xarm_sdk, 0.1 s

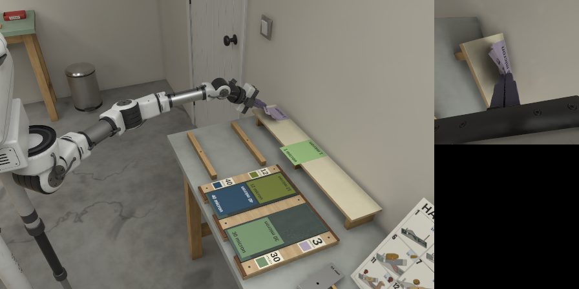R 1061 268 955, 85 0 -52, 52 1 85, 0. Base. Camera 415 -829 1732, 30 73 -62, 93 -37 1
arm.set_servo_cartesian([1061.2, 267.7, 954.8, 121.6, 0.3, 90.4])
arm.set_gripper_position(1)
base.move(0.0, 0.0, 0.0)

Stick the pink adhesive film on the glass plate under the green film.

arm.set_servo_cartesian([1069.3, 267.6, 974.8, 121.6, 0.4, 90.5])
arm.set_gripper_position(0)
base.move(0.1, 0.0, 0.0)
